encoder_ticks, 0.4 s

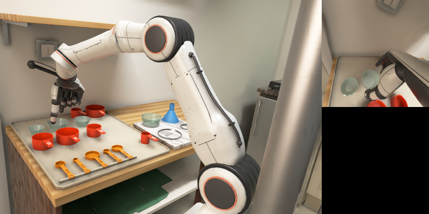R joints -4 29 80 -43 47 57, 815 3 958, 14 14 -98, 73 -68 1, 69, tips 21 5 177, 21 129 178, 9 62 105, -14 57 93, -30 56 84. Torso joints 430. Base. Camera -110 490 1328, 60 -75 -30, -76 -64 9
2003,2380,2963,1555,2580,2696,69,21,5,177,21,129,178,9,62,105,-14,57,93,-30,56,84,430,0,0,2048

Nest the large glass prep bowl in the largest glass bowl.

2004,2391,2985,1548,2544,2725,65,21,6,177,21,126,178,9,62,106,-14,57,94,-29,56,84,430,0,0,2048
